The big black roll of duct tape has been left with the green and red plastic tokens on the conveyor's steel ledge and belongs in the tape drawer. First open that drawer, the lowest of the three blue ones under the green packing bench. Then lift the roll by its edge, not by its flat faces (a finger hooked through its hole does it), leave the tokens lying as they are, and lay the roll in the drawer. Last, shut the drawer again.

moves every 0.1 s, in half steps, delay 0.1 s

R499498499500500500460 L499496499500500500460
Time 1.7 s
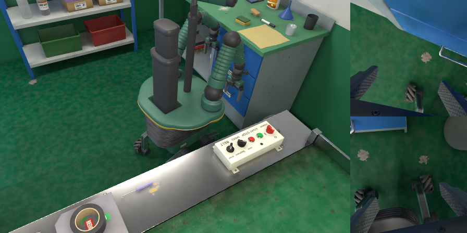C545 R623817619500600500564500423110e594685583 L590806724500600500564500423110e548698671

R507484487500500500460 L497512492503494497460
R519464471500500500460 L495538482507484493460
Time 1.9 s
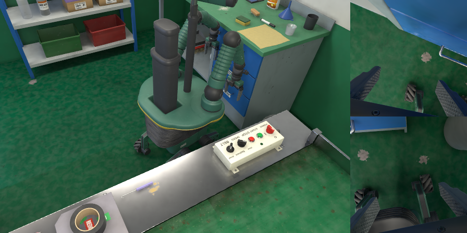C545 R623816618500600500564500423093e594685582 L590807724501600500565500424086e548698671

R528444455500500500460 L492556473511474488460
R534432442500500500470 L492566468512470487461
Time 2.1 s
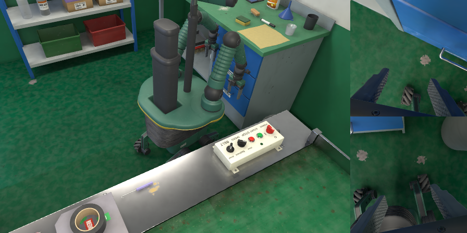C545 R626811614500600500564500423065e592683576 L589813721504600504571500430057e548697670

R540424436 L492568465512470484500
R541422435 L491564462511468483500
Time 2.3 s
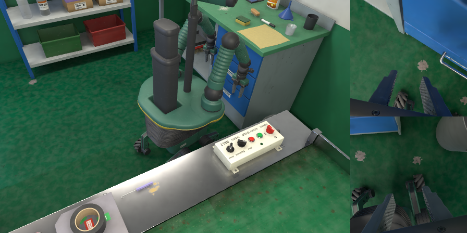C545 R631803607500600500564500423049e588680569 L589821717509599509579498438032e549697669

R541420435 L491560462509468481500
R541420432 L493556461509470481500
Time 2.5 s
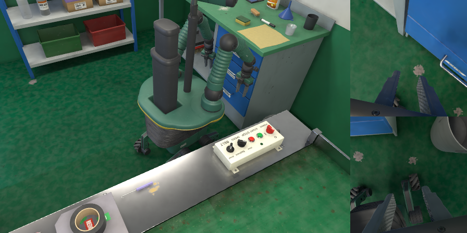C545 R634797602500600501564501423049e587680565 L588826714513598513584496446032e549697669

R541420432 L496552461508470480500
R543420433 L500548462506470479500
